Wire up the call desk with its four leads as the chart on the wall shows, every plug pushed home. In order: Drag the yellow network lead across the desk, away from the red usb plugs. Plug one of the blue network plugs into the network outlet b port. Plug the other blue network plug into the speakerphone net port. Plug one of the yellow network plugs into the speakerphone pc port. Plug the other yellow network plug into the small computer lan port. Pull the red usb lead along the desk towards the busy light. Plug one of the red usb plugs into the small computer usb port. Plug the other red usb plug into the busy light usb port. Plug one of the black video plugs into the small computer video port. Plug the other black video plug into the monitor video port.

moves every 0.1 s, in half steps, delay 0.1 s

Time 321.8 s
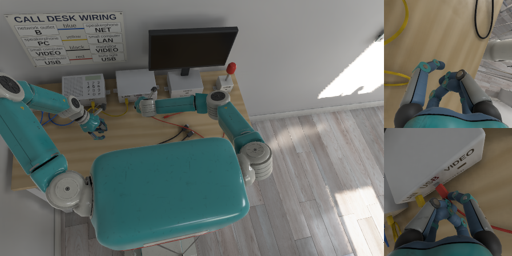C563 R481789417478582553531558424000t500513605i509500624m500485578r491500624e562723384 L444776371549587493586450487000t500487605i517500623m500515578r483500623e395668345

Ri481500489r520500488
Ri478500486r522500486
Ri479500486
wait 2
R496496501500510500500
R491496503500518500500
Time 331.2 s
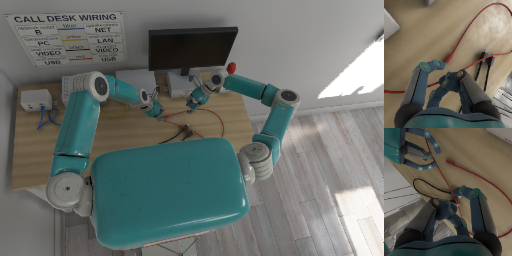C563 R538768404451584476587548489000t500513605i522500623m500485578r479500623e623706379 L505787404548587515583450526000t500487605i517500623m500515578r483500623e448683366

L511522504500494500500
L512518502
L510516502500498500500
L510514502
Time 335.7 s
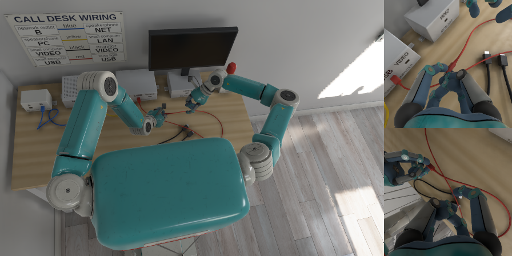C563 R535768404451584476587548489000t500513606i522500623m500485578r479500623e622706379 L508778399543561566589459480000t500487605i509500623m500516578r492500622e455678365

R456502484 L496496487535506506500e487548504
R458504485500500502500 L498498486534506506500e488552502
R458504485 L496500487535508508500e482556501
R458502487 L496498489535508508500e482554499
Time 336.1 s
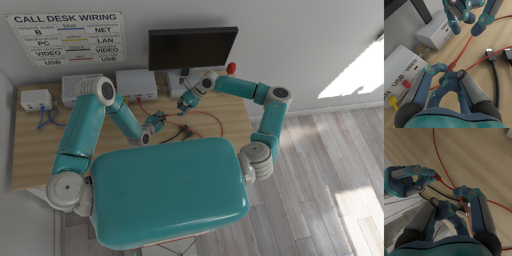C563 R526770401451584476587548489000t500513606i522500623m500484578r479500623e616707382 L508777397545544578589470466000t500487605i509500623m500515578r492500622e452688366

R456504486 L496498487534506506500e482554497
R460502487 L498496488532506505500e483552495
R466502486 L498498489530506505500e485548493
R481500491 L499498494518504503500e493532495
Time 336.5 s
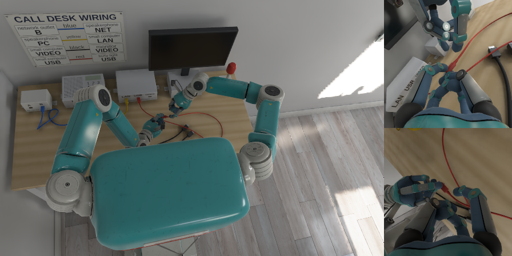C563 R517771398451584476587548489000t500513606i522500623m500485578r479500623e609709385 L507777394547526584588484455000t500487605i509500623m500515578r492500622e448700365

L501498496
R500498498
hold
Ri495500500r505500500
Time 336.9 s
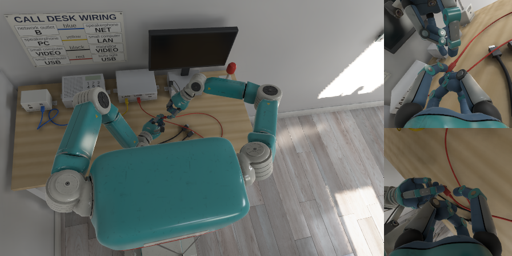C563 R515771397451584476587548489000t500513606i522500623m500485578r479500623e608709386 L507777394548522585588487454000t500487605i509500623m500516578r492500622e447703364

hold
hold
hold
hold
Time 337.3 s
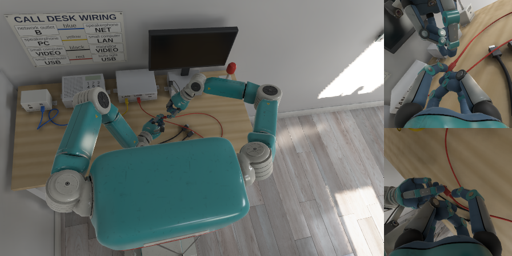C563 R515771397451584476587548489000t500513606i518500623m500484578r483500623e608709386 L507777394548522585588487454000t500487605i509500623m500515578r492500622e447703364

hold
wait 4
R496508497499498508500
R493518493499496516500
R493518491500496514500
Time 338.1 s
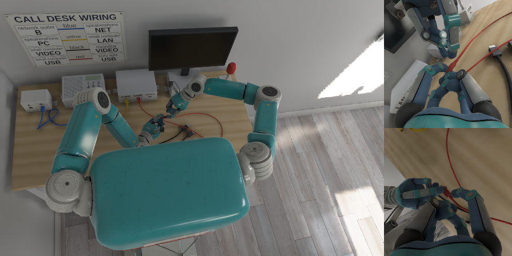C563 R514773397447581475585552490000t500513606i517500623m500484578r484500623e608711385 L507777394548522585588487454000t500487605i509500623m500515578r492500622e447703364

R491514492499498508500
R489512494
R491510494
Rt500503496
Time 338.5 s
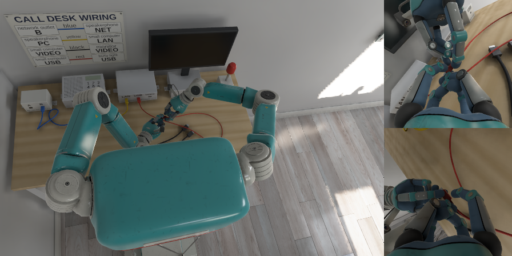C563 R512776396444578474582556491000t500513606i517500623m500485578r484500623e608715384 L507777394548522585588487454000t500487605i509500623m500516578r492500622e447703364

R498500498
R500498498
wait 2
R500498498t500503498
hold
Rt500503498
R500498498
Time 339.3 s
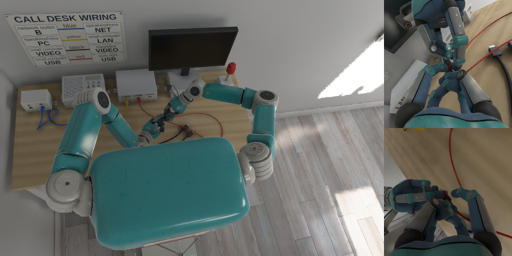C563 R512777396444578474582556491000t500513605i517500623m500485578r484500623e607716384 L507777394548522585588487454000t500487605i509500623m500515578r492500622e447703364

hold
hold
Ri485500496r517500494
Ri483500494r518500493
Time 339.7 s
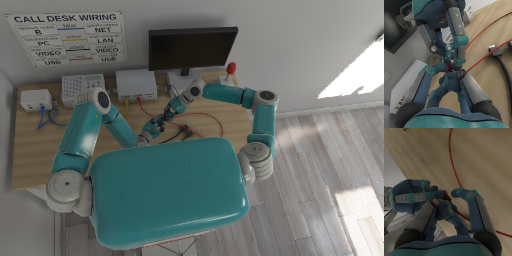C563 R512777396444578474582556491000t500513606i517500623m500484578r484500623e607716384 L507777394548522585588487454000t500487605i509500623m500516578r492500622e447703364

Ri483500493r517500492
Ri481500490r519500489
Ri481500488r520500487
Ri481500489
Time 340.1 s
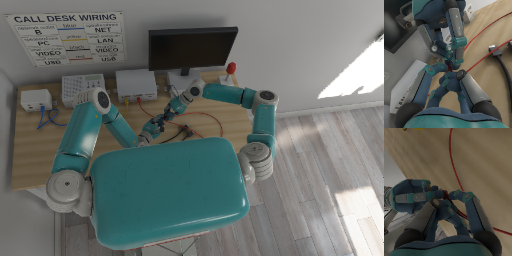C563 R512777395444578474582556491000t500513605i511500622m500485578r489500622e607716384 L507777394548522585588487454000t500487605i509500623m500515578r492500622e447703364

hold
hold
hold
Li511500500r489500500
hold
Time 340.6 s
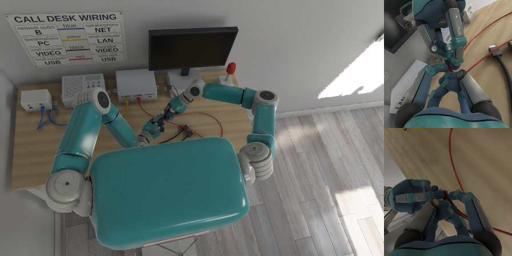C563 R512777395444578474582556491000t500513605i511500622m500485578r490500622e607716384 L507777394548522585588487454000t500487605i510500623m500515578r492500622e447703364

Li511500499r489500499
Li506500500r492500500
Li500500501r498500501
Li497500501r501500502
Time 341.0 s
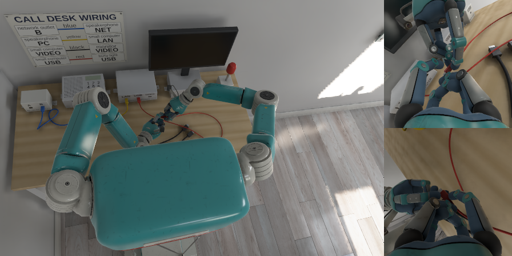C563 R512777396444578474582556491000t500513605i511500622m500485578r490500622e607716384 L507777394548522585588487454000t500487605i520500623m500516578r481500621e447703364

hold
Lr503500501
hold
hold
hold
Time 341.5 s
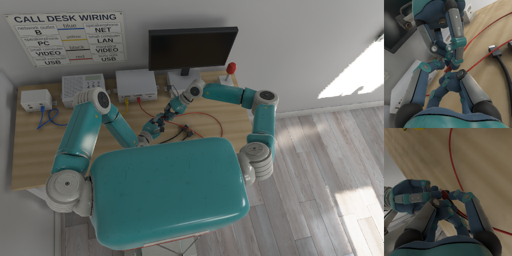C563 R512777395444578474582556491000t500513605i511500622m500485578r490500622e607716384 L507777394548522585588487454000t500487605i517500623m500515578r483500623e447703364

hold
E491499
E468495
E436490
E408484
E396482
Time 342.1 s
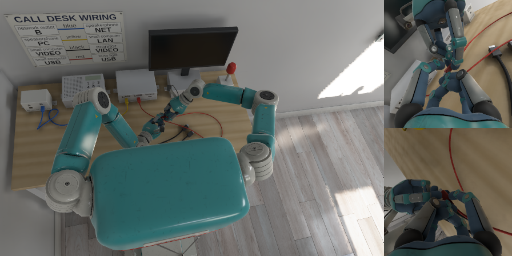C563 R512777395444578474582556491000t500513605i511500622m500485578r490500622e607716384 L507777394548522585588487454000t500487605i517500623m500516578r484500623e447703364

E404483
E431488
hold
hold
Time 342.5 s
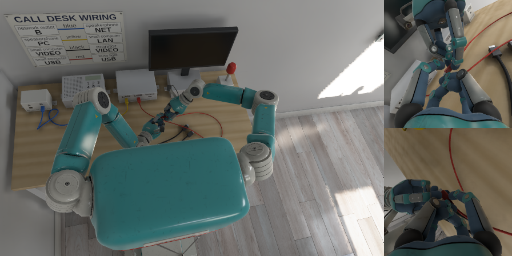C563 R512777395444578474582556491000t500513605i511500622m500485578r490500622e607716384 L507777394548522585588487454000t500487605i517500623m500516578r484500623e447703364

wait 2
Lt500497497
hold
Lt500497497
L495496489e488508499
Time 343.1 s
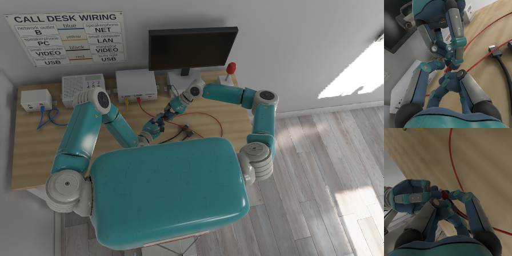C563 R512777395444578474582556491000t500513605i511500622m500485578r490500622e607716384 L507777394548522585588487454000t500487605i517500623m500515578r484500623e447703364

L486492473t500497498e469510498
R510496502501504497500 L480488465495496498500e464508498
R523494507503510492500 L483488466484490494500
R540492515504518485500 L489490474477486493500
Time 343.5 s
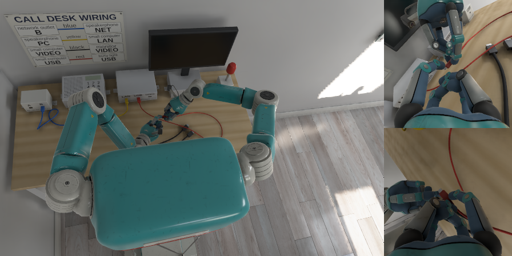C563 R513777396444579475583555490000t500513605i511500622m500485578r490500622e608716384 L504776390547524585588485455000t500487605i517500623m500516578r484500623e442704364

R551492521504526483500 L494492481474484492500
R558492527503530481500 L494494485472484490500
R560494526503532481500 L497494488471484489500
R561498526504532485500 L496494491471482489500
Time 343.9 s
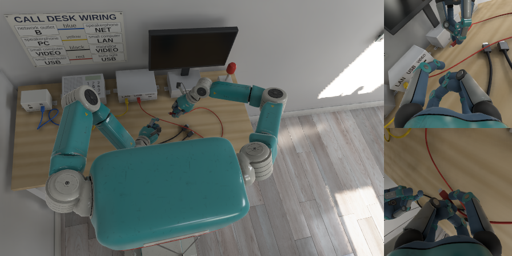C563 R523776401451586486586546476000t500513605i511500622m500485578r490500622e614709383 L502775385540537584591472469000t500487605i517500623m500515578r484500623e437703364

R562502527503534488500 L497496493472482490500t500497496
R562504527502534490500 L499496492472484490500
R561504526503534492500 L499496492472484490500t500497497
R562506527503536492500 L498496495472484490500
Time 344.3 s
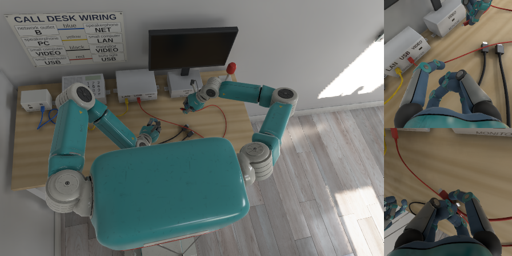C563 R537777407458591500581538455000t500513605i511500622m500485578r490500622e622704380 L501775384532552579591461489000t500487604i517500623m500515578r484500623e434700364

R562506527504536494500 L499496494472484490500
R562502527505536498500 L498496495472482490500t500497498
R561500526506536499500e530486478 L499496494472482490500
R559500525508534499500 L499496494472484490500
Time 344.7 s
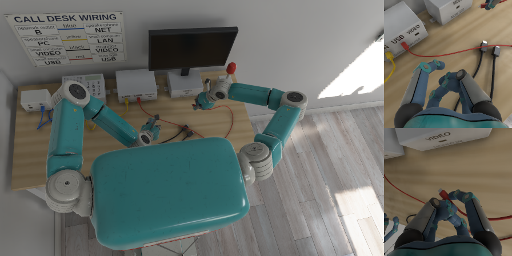C563 R551779414463592513568536436000t500513605i511500622m500485578r490500622e629702375 L500775382527566570588454510000t500487605i517500623m500515578r484500623e430698364

R560502526508534499500 L498496496472484490500
R557504525508534499500 L498496496472484490500
R558506527511536500500 L498496496472482490500
R559510525511536500500 L498496495472482490500
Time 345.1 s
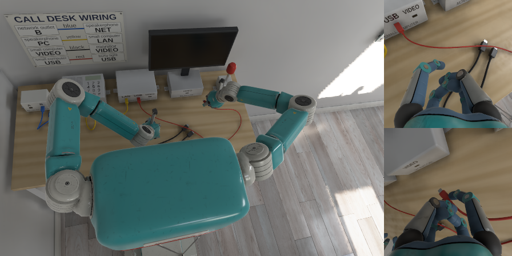C563 R564780420469591527549540423000t500513605i511500622m500484578r490500622e635701370 L500775381524578557582452531000t500487605i517500623m500516578r484500623e427695364

R557516525511534500500 L498496495472484490500
R557524525513534499500 L498496496472484490500
R556530523513534499500 L498496496472484490500
R548530520510528498500 L498496496472484490500
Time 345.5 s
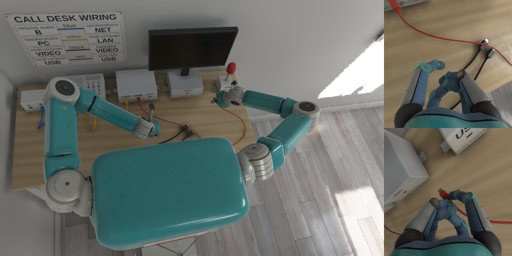C563 R577784426479588542528547416000t500513605i511500622m500485578r490500622e639703365 L500775380523588542573456552000t500487605i517500623m500515578r484500623e424693363

R538524516508522499500 L498496496474484490500
R522514510506514499500 L498498496482488493500
R508504503
R502498499500502500500
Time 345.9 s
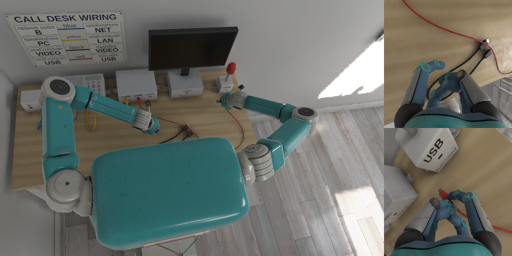C563 R585789430488586550514552415000t500513605i511500622m500485578r490500622e640708362 L499775379525592528564462567000t500487605i517500623m500515578r484500623e422692363

Re498492505
hold
hold
R502498499
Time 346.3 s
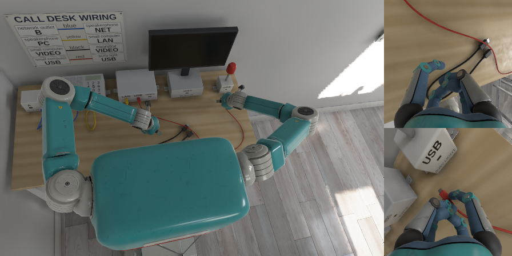C563 R585790430488586550513552415000t500513605i511500622m500485578r490500622e640708363 L499775379526593528564462567000t500487605i517500623m500516578r484500623e422692363

R508498509500502500500
R517496523500504500500
R523496532499506498500
R525496533499508498500
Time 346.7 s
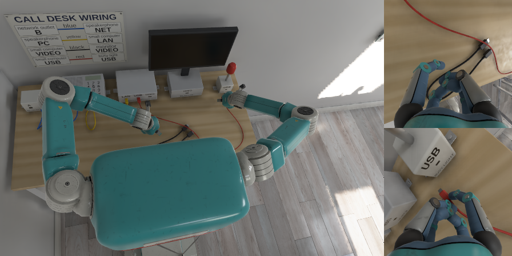C563 R587790433489586550512551415000t500513605i511500622m500485578r490500622e639707363 L499775379525593528564462567000t500487605i517500623m500515578r484500623e422692363

R524498529500508500500
R519496524500506500500
R511496515
hold
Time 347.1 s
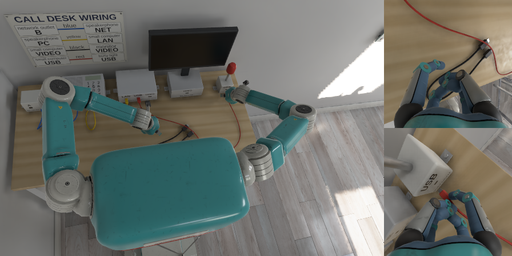C563 R592790439492586550508551414000t500513605i511500622m500485578r490500622e638707365 L499775379525593528564462567000t500487605i517500623m500515578r484500623e422692363

hold
hold
R500498504500498500500
R500496509502494499500
R500496509
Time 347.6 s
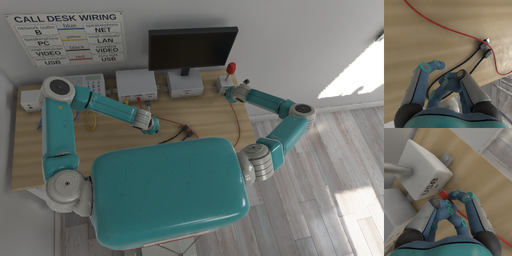C563 R593790441492586550508551414000t500513605i511500622m500485578r490500622e637708366 L499775379525593528564462567000t500487605i517500623m500516578r484500623e422692363

R498498505
R497498503
R499496503
R499496503
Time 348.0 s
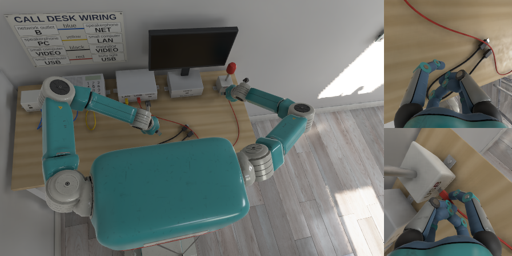C563 R592790442491586551510551415000t500513605i511500622m500484578r490500622e637708366 L499775379525593528564462567000t500487605i517500623m500515578r484500623e422692363

R500496504500500500500
hold
hold
R501496502497500512500
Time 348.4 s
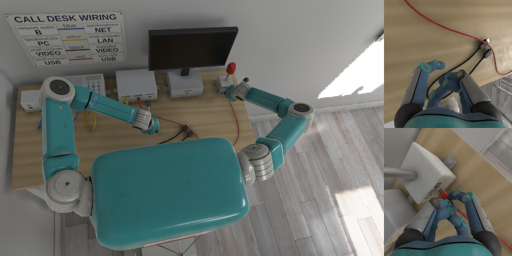C563 R592790442491586550510551415000t500513605i511500622m500485578r490500622e636708367 L499775379525593528564462567000t500487605i517500623m500515578r484500623e422692363

R502496504496500521500
R500496504499500512500
R497496503502500495500
R497496503505500481500
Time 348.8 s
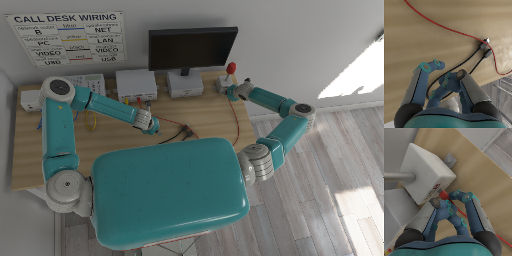C563 R592790443484586548506550413000t500513605i511500622m500485578r490500622e637707366 L499775379525593528564462567000t500487605i517500623m500515578r484500623e422692363

R495494504508500473500
hold
R498494505500500500500
R501496506496500517500
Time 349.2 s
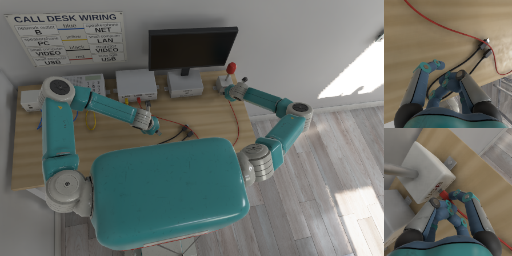C563 R592790443496586551513551415000t500513605i511500622m500485578r490500622e636709367 L499775379525593528564462567000t500487605i517500623m500515578r484500623e422692363

R501494506496500526500
R500494504500500511500e501494502
R498494505505500491500
R496494506504500489500
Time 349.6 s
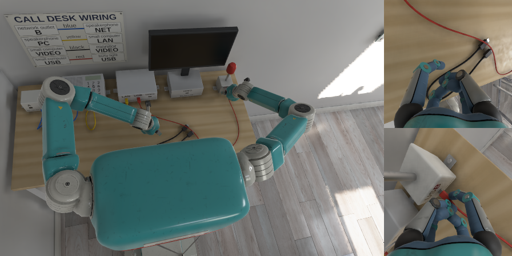C563 R592790443487586549508550414000t500513605i511500622m500485578r490500622e637707367 L499775379525593528564462567000t500487605i517500623m500515578r484500623e422692363

hold
hold
R500494504499500512500
R501494506496500521500
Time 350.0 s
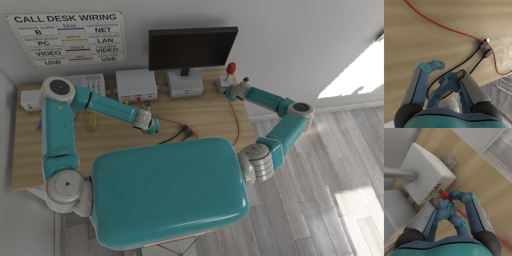C563 R592790443491586550510551414000t500513605i511500622m500485578r490500622e636707367 L499775379525593528564462567000t500487605i517500623m500515578r484500623e422692363

R501492506
R498492505503500501500
R495494504504500485500
R493494505506500473500
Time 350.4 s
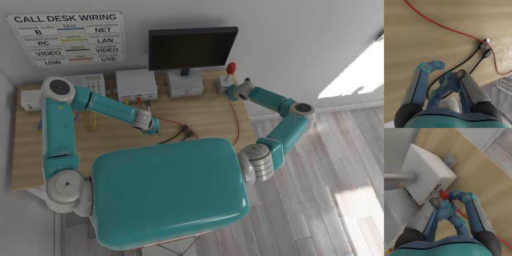C563 R592789443484586549506550414000t500513605i511500622m500485578r490500622e637707366 L499775379525593528564462567000t500487605i517500623m500515578r484500623e422692363

R494494507508500473500
R494494507507500482500
R496494506501500502500 Lt500497497
R499494507496498521500
